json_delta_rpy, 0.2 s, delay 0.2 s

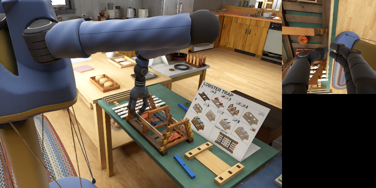R 499 -146 912, -7 -3 -100, -98 -18 7, 1, tips 0 -12 175, 15 11 177, -15 11 178. Camera 96 -1127 1575, 35 82 -45, 92 -39 1

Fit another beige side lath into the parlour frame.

{"arm": {"position": {"x": -0.1, "y": 0.6, "z": -6.4}}}
